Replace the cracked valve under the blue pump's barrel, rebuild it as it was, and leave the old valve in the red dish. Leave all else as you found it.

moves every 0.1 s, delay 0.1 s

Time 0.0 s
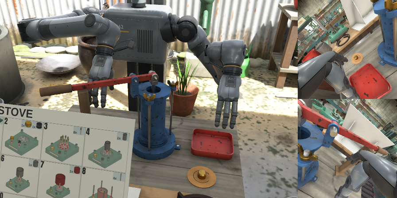C530 R464619457500600499477499403096t517487622i529606624m506607625r482607621e387580516 L564632447499600501522499597096t517513622i529394623m506393625r482393621e591641536

hold
Rm500498500
Rm500481499r501490501
Rm500456486r504458495
Ri500499500m500446464r505437468
Rm500460458r503450449
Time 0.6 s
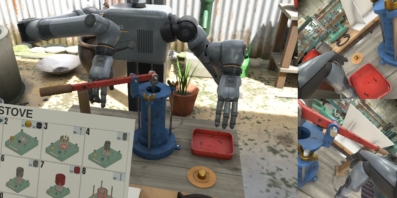C530 R464619457500600499477499403085t517487622i529606624m506572616r485576620e387580516 L564632447499600501522499597096t517513622i529394623m506393625r482393621e591641536

Rm500483470r501479455
hold
Rm500499494r500500493
Ri500499501m500500496
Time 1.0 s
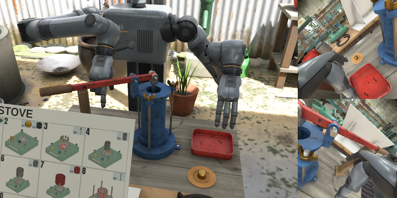C530 R464618457500600499477499403071t517487622i529605624m506544579r487540568e387580516 L564632447499600501522499597096t517513622i529394623m506393625r482393621e591641536

R499498505t500506502i499489502m500500497r500500499
R496494512t500511502i498484502
R495492514t500512501i499487500
R496494513t500512500i499491499
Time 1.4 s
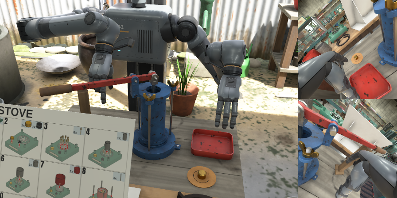C530 R463617460500600499477499403056t517495624i528592626m506544575r487540567e386579517 L564632447499600501522499597096t517513622i529394623m506393625r482393621e591641536

R498497508t500510500i499490500
R499498503t500511500i499488500
Rt500512500i499488500
Rt500510500i499490500
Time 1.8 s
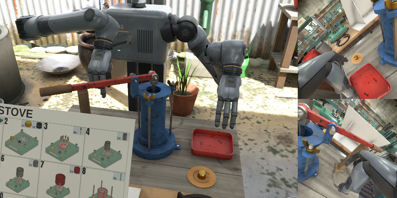C530 R463615463500600499477499403035t517509624i526578625m506544575r487540567e384578519 L564632447499600501522499597096t517513622i529394623m506393625r482393621e591641536

Rt500509500
Rt500507500
R500498500t500501500i500495499r500500499 L500497500
R500494500t501511498i499485496m500500497r500500497e500494500 L500493500e500493500
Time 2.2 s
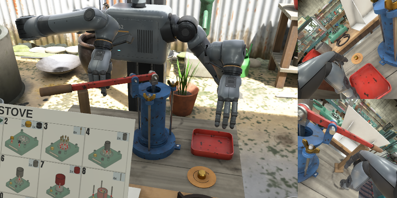C530 R463615463500600499477499403021t517520624i526570625m506544575r487540567e384578519 L564632447499600501522499597096t517513622i529394623m506393625r482393621e591641536

R500488500t500503500i500501500m500499500r500500499e500488500 L500488500e500487501
R500484501m500500501r500500501e500483500 L500484501e500483502
R500480501e500480500 L500481501e500481500
R500476500e500478500 L500477500e500479498
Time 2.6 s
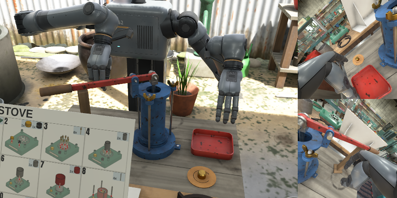C530 R463610463500600499477499403016t517523624i526569625m506544575r487540566e384574519 L564626447499600501522499597096t517513622i529394623m506393625r482393621e591636536

R500474500e500477500 L500474500e501478496
R500477500e500479500 L500476500e501479498
R500480500e500481500 L500479500e500480499
R500482500e500481500 L500481500e499481501
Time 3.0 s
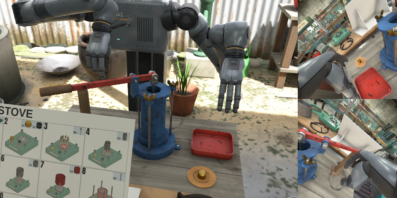C530 R463599463500600499477499403017t517523624i526570625m506544575r487540567e385564519 L564616447500600501522499597096t517513622i529394623m506393625r482393621e591627535

R500481500e500480500 L500481500e500480501
R500479500e500480500 L500479500e500479500
R500478500e500479500 L500479500e500479500
R499480500e500479500 L500480500e500479501
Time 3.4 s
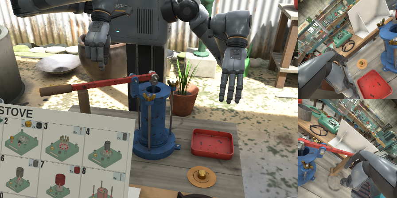C530 R463590463500600499477499403017t517523624i526570625m506544575r487540567e385555519 L564607447499600501522499597096t517513622i529394623m506393625r482393621e591618535

R499479500e500479500 L500479500e500479500
R500480500e500479500 L500479500e500480500
R500479500e500480500 L500479500e500480500
R500480500e500480500 L500480500e500480501
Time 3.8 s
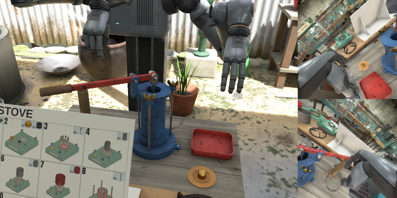C530 R463581463500600499477499403017t517523624i526570625m506544575r487540567e385546519 L564598447499600501522499597096t517513622i529394623m506393625r482393621e591609535

R500480500e500479500 L500480500e500480501
R500479501e500479500 L499480501e500480500
R500480500e500481500 L500481501e500481500
R500481500e500481500 L500481500e500481500
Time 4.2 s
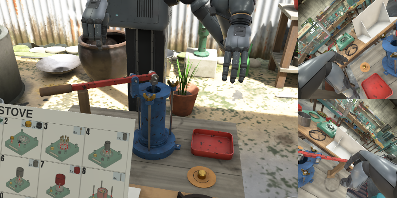C530 R463572463500600499477499403017t517523624i526570625m506544575r487540567e385537519 L564589447499600501522499597096t517513622i529394623m506393625r482393621e591600535

R500482500e500481500 L500481500e500480500
R500480500e500480500 L500479500e500480500
R500480500e500481500 L500480500e500480500
R500480501e500481500 L500480500e500480500
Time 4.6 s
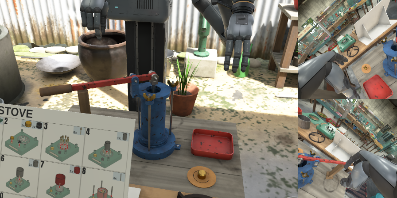C530 R463564463500600499477499403017t517523624i526570625m506544575r487540567e385529519 L564580447499600501522499597096t517513622i529394623m506393625r482393621e591591535

R500481500e500480500 L500481500e500480501
R500482500e500480500 L500482500e499481501
R500484500e500482500 L500485500e499482503
R500489500e499486500 L500489500e499485504
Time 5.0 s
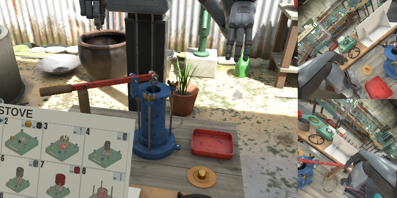C530 R463556463500600499477499403017t517523624i526570625m506544575r487540567e385520519 L564572447499600501522500597096t517513622i529394623m506393625r482393621e591583535

R500494501 L500494501e500492502
hold
R500499500
hold
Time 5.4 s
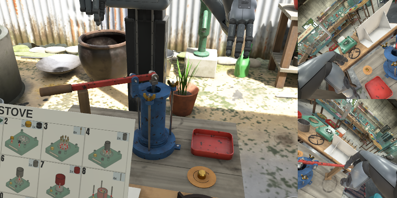C530 R463554463500600499477499403017t517523624i526570625m506544575r487540567e384516519 L564570447499600501522499597096t517513622i529394623m506393625r482393621e591579536

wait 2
B500500498
B500500492
B499500482
B499500471
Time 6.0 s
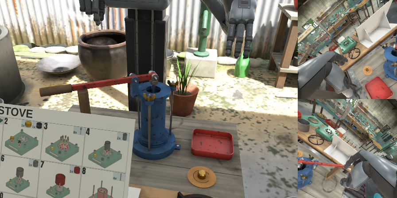C530 R462553464500600499477499403017t517523624i526570625m506544575r487540567e384516520 L564570447499600501523500597096t517513622i529394623m506393625r482393621e591579535

R498500501 L498499500 B499500461
B499500453
R498500500 L498500499 B498500446
B498500439
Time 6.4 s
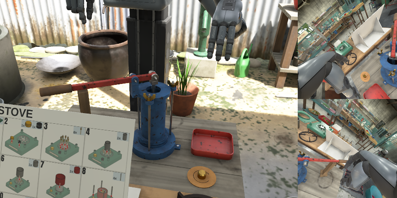C530 R449554468500600499466499406017t517523624i526570625m506544575r487540567e378516532 L549570440499600501533500594096t517513622i529394623m506393625r482393621e585579525

B498500433
L499499501 B498500428
R499499501 B498500424
B498500420
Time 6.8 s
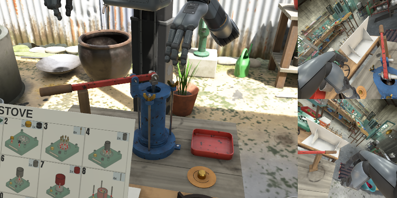C530 R428554480500600499449499414017t517523624i526570625m506544575r487540567e371516557 L520570433500600501551499586096t517513622i529394623m506393625r482393621e573579509

B498500418
B498500418
B498500419
B497500421
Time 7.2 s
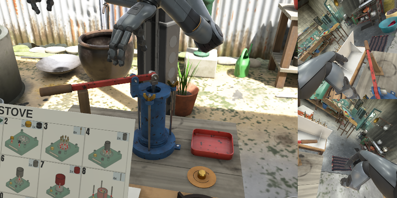C530 R406553499500600499430499429017t517523624i526570625m506544575r487540567e369516588 L484570432500600501570499571096t517513622i529394623m506393625r482393621e553579493

B497500424
B498500429
B499500434
B498500441
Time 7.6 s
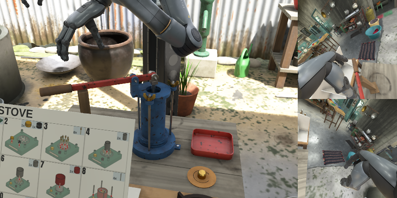C530 R390553522500600499415499447017t517523624i526570625m506544575r487540567e374516617 L450570439500600501585499553096t517513622i529394623m506393625r482393621e532579482

R500500499 B498500449
B499500457
L502499500 B499500466
R500500499 L501500499 B499500476
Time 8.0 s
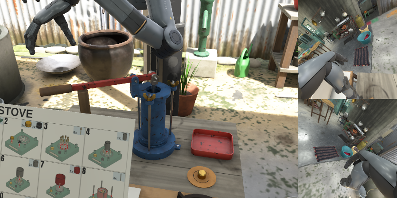C530 R382553540500600499408499461017t517523624i526570625m506544575r487540567e382516636 L428570448500600501592499539096t517513622i529394623m506393625r482393621e516579478

B499500486
R501500498 L502500498
L502500499 B492500502
B480500507
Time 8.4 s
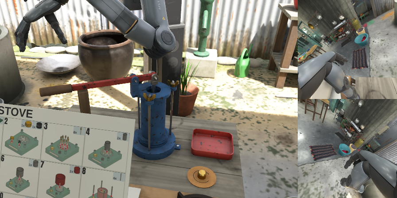C530 R380553546500600499406499466017t517523624i526570625m506544575r487540567e385516642 L422570452500600501594499534096t517513622i529394623m506393625r482393621e511579477

B466500511
B454499514
L505497502 B445499516
B440499516
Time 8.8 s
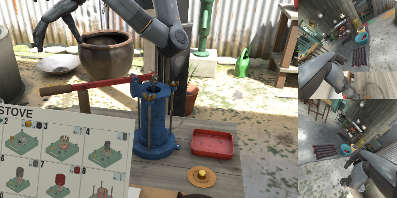C530 R393554547500600500407500463017t517523624i526570625m506544575r487540567e396516643 L438571454501600501593499537096t517513622i529394623m506393625r482393621e527579482

B438499516
B440499517
B445499515
B452500512
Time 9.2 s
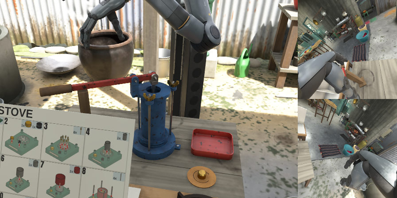C530 R421553551500600499409499458017t517523624i526570625m506544575r487540567e417516647 L470570461500600501591499542096t517513622i529394623m506393625r482393621e556579494

B461500510
B475500508
B489500505
B499500505
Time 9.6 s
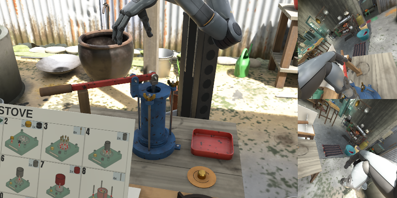C530 R439553556499600499410499456017t517523624i526570625m506544575r487540567e431516651 L491570467500600501589500545096t517513622i529394623m506393625r482393621e575579502

B504500512
B507500523
L502499500 B509500534
R503499499 B511500544
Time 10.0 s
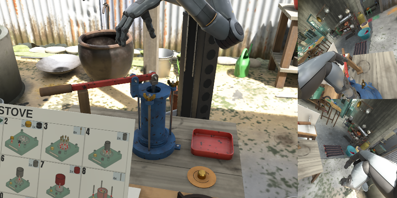C530 R438554551500600499412499453017t517523624i526570625m506544575r487540567e429516647 L493570464500600501588499548096t517513622i529394623m506393625r482393621e578579503

B513501552
L500501499 B516501560
L500501499 B518501566
R500500499 B519501570
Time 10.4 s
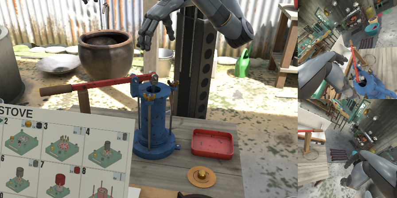C530 R443553532500600499420499440017t517523624i526570625m506544575r487540567e419516625 L511570455500600501580499560096t517513622i529394623m506393625r482393621e588579505

B520501575
L502500500 B521502579
B522502582
B522502582
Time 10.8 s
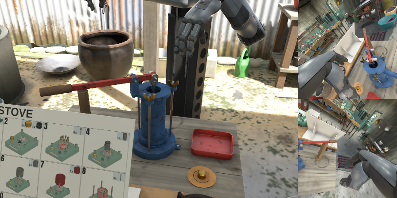C530 R455553506500600499435499424017t517523624i526570625m506544575r487540567e411516592 L538570446500600501565499576096t517513622i529394623m506393625r482393621e602579512

B521502579
B521502576
B520502572
B518502567
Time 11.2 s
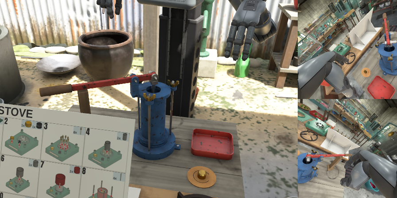C530 R474554481500600499456500410017t517523624i526570625m506544575r487540567e411516553 L570570443500600501544499590096t517513622i529394623m506393625r482393621e616579523

B516501561
B515501553
L499499501 B513501546
B510501538
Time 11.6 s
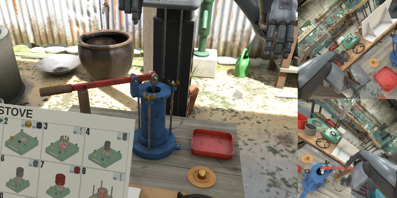C530 R493553466500600499473499404017t517523624i526570625m506544575r487540567e417516525 L594570446499600501526499596096t517513622i529394623m506393625r482393621e624579533

L499499500 B508501529
R499499501 B505501518
B502501508
R498500501 L498500500
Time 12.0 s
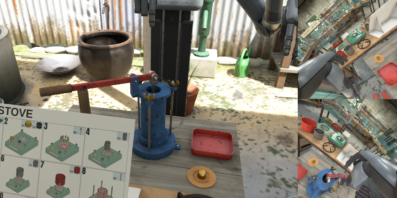C530 R503553459500600499482499402017t517523624i526570625m506544575r487540567e422516511 L606570449499600501517499598096t517513622i529394623m506393625r482393621e627579539

hold
hold
hold
B500500500
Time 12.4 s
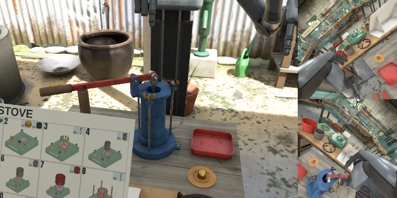C530 R503553460500600499482499402017t517523624i526570625m506544575r487540567e422516511 L605570449499600501517500599096t517513622i529394623m506393625r482393621e627579539

hold
hold
hold
hold
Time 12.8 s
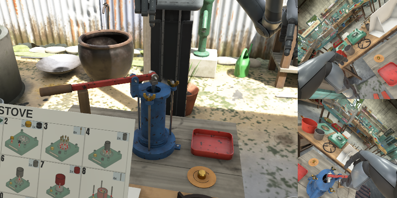C530 R503553459500600499482499402017t517523624i526570625m506544575r487540567e422516511 L605570449499600501517499599096t517513622i529394623m506393625r482393621e627579539

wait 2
R502501501501500498500
R504502503502500496500
R507504505503501494500e499501501
R510505507505501491500e498500502
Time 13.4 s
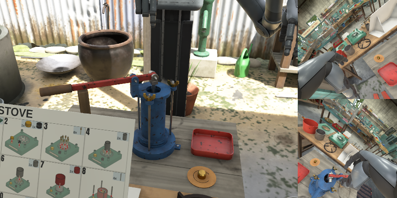C530 R504554460503600501483501402017t517523624i526570625m506544575r487540567e422517511 L605570449499600501517499599096t517513622i529394623m506393625r482393621e627579539

R514505509506502488500e499503501
R516505511507503486500e497506502
R518504513509503484500e498506502
R520502514511504481500e497507503
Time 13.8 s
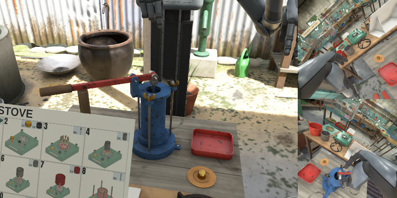C530 R510556464520598509481513403017t517523624i526570625m506544575r487540567e421518512 L605570449499600501517499599096t517513622i529394623m506393625r482393621e627578539

R523500515514506478500e496507504
R525497516516508476500e496507504
R526493516517510475500e495508504
R526487514520512473500e494508505
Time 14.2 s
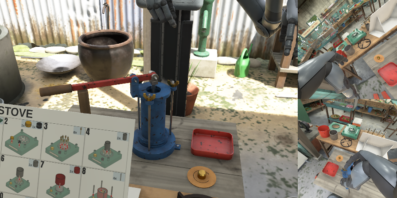C530 R522556471550583523481537409017t517523624i526570625m506544575r487540567e419521513 L605570449499600501517499599096t517513622i529394623m506393625r482393621e627579539

R525481512523514471500e494510506
R523476507525516469500e494512507
R520471502528518468500e493512508
R516467496531520468500e493511508
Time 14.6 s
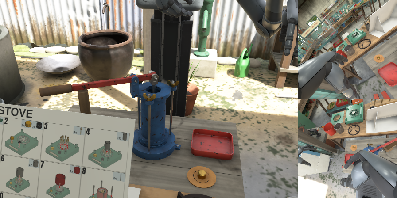C530 R534547476584544530488571431017t517523624i526570625m506544575r487540567e417525516 L605570449499600501517500599096t517513622i529394623m506393625r482393621e627579538

R510465489534521468500e494511508
R504463481536522468500e493512509
R497464475538523468500e494511509
R491468472539522469500e493511510
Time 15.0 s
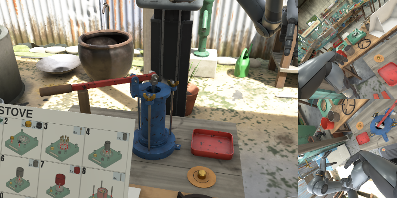C530 R539529471599488508514596474017t517523624i526570625m506544575r487540567e414529519 L605570449499600501517499599096t517513622i529394623m506393625r482393621e627579539

R486472469540520470500e494509509
R483479469540518472500e495508508
R482484470540517473500e496507507
R483490473540515475500e496503506
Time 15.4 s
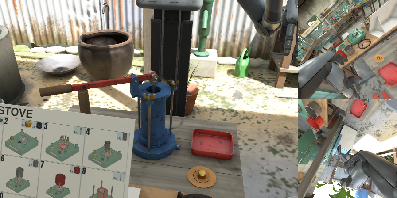C530 R533516456581455461554582518017t517523624i526570625m506544575r487540567e412533523 L605570449499600501517499599096t517513622i529394623m506393625r482393621e627579539

R485496476540512477500e497501504
R489502479541510479500e499499501
R493508481543510480500e500499500
R496514483545510481500
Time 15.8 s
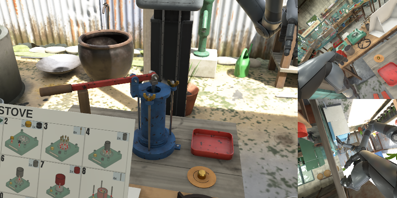C530 R526514444555468423582537543017t517523624i526570625m506544575r487540567e411533524 L605570449499600501517499599096t517513622i529394623m506393625r482393621e627579538

R499521488548509483500
R501528492551510484500
R502534497554511485500e504490494
R504540504556512487500e505491493
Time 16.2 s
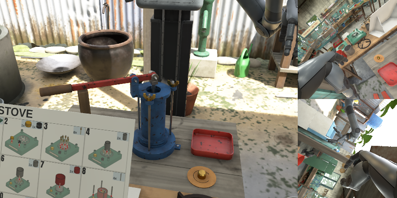C530 R524525437539518410592482536017t517523624i526570625m506544575r487540567e412529523 L605570449499600501517499599096t517513622i529394623m506393625r482393621e627579539

R506544512558513490500e506486491
R505546520560516492500e506483491
R505544527561519494500e507482491 Le500500500
R503540531560523497500e509481490 Le500499500
